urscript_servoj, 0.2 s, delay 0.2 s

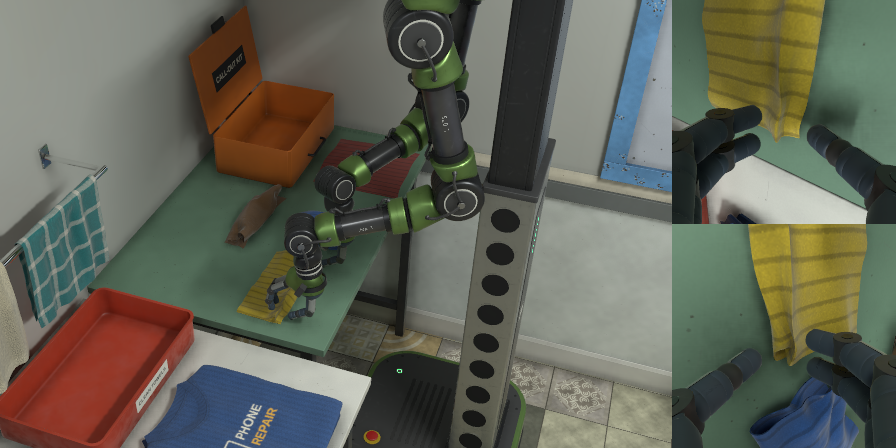R joints -58 2 78 9 -85 56, 329 99 37, 49 0 -87, 87 1 49, 32, tips 0 -25 146, 12 24 147, -12 24 147. L joints 22 -22 99 -3 -87 -21, 332 302 37, 49 0 -87, -87 -1 -49, 33, tips 0 26 146, 12 -24 146, -12 -24 146. Torso joints 799. Base. Camera -278 1647 1401, 27 -75 -60, -94 -34 1
servoj([-1.0115, 0.0293, 1.3543, 0.1510, -1.4909, 0.9827]) # right
rq_move(190) # right
set_thumb([0.000, -0.025, 0.146]) # right
set_index([0.012, 0.024, 0.147]) # right
set_middle([-0.012, 0.024, 0.147]) # right
servoj([0.3859, -0.3871, 1.7342, -0.0595, -1.5212, -0.3700]) # left
rq_move(188) # left
set_thumb([0.000, 0.026, 0.146]) # left
set_index([0.012, -0.024, 0.146]) # left
set_middle([-0.012, -0.024, 0.146]) # left
set_torso([0.799])
set_base([0.000, 0.000, 0.0000])

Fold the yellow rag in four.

servoj([-0.9548, 0.0546, 1.3869, 0.2703, -1.6438, 0.9365]) # right
rq_move(177) # right
set_thumb([0.000, -0.028, 0.146]) # right
set_index([0.012, 0.027, 0.147]) # right
set_middle([-0.012, 0.028, 0.147]) # right
servoj([0.3448, -0.3421, 1.7658, -0.1021, -1.7423, -0.3381]) # left
rq_move(177) # left
set_thumb([0.000, 0.029, 0.146]) # left
set_index([0.012, -0.027, 0.146]) # left
set_middle([-0.012, -0.027, 0.146]) # left
